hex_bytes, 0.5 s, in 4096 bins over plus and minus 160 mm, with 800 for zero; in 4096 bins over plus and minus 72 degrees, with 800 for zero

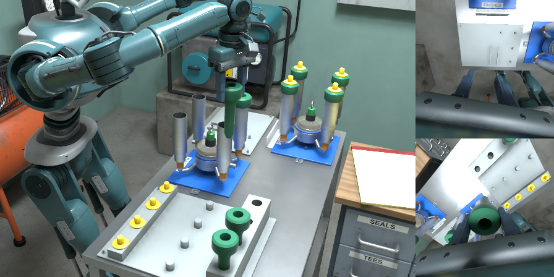R 64 449 1013, 1 100 -1, -77 0 -64, 54. L 103 510 1486, 1 100 -1, -56 0 -83, 42. Base. Camera 783, 1 49 87, 100 -2 0

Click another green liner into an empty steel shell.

2D95E96F480780079598F8008008008008008009D4800800800
